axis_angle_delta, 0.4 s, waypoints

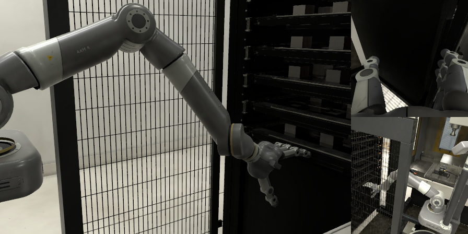R 881 -104 694, 83 -1 -56, 56 0 83, 152, tips 0 -93 176, 30 88 179, 0 88 179, -30 88 179. Camera 34 -816 1131, 51 83 -23, 85 -52 0

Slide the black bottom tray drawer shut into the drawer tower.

position: -5.9 0.2 2.1; rotation: 0.24 0.97 0.00 2.1; thumb: 0.0 0.0 0.0; index: 0.0 0.4 -0.1; middle: 0.0 0.3 -0.1; ring: 0.0 0.3 0.0
